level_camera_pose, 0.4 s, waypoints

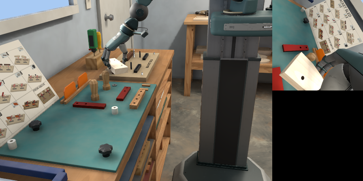R -97 333 1084, -1 99 17, -94 5 -33, 47, tips 16 15 124, 23 77 125, 6 75 125. Base. Camera 1284, -1 39 92, 100 3 0
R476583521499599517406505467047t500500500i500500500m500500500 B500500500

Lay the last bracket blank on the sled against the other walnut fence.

R477583521499599517406505467032t502527494i499485497m500486496 B409500499
